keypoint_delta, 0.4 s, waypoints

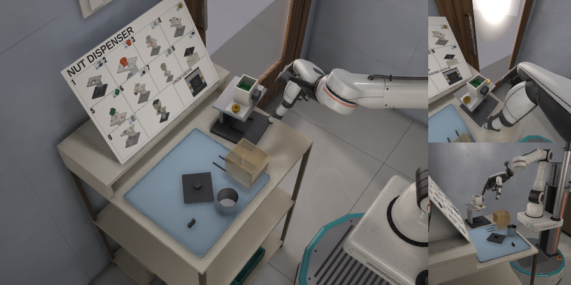R 169 940 839, -45 88 14, 23 -4 97, 81, tips 21 -3 177, 21 136 178, 9 62 105, -14 57 94, -31 55 84. Camera 1138, 0 81 59, 100 0 0

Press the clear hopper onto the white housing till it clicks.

R486471515574479398520544395t500500500i500500500m500500500r500500500l501500500
